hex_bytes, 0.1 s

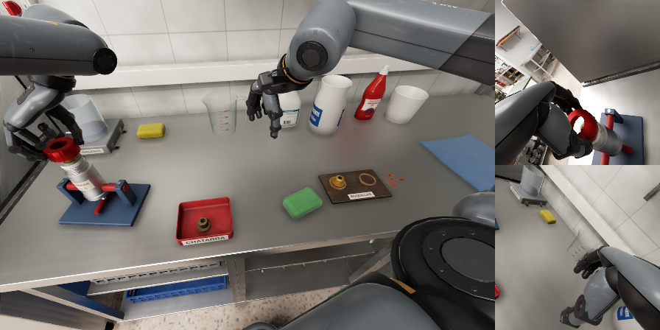R 40 279 410, 0 100 0, -48 0 88, 67, tips 17 5 124, 27 88 125, 6 88 124, -16 89 121. L -406 287 335, -1 100 -2, 76 2 65, 50, tips 16 -12 124, 26 -78 125, 6 -79 124, -14 -42 56. Base. Head -24 46. Camera 512, 0 72 70, 100 0 0

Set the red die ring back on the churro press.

8008008008008008004D7800800800800800800800800800800800800800800817800800800A0A800800800800800800800800800800800800800800800800800
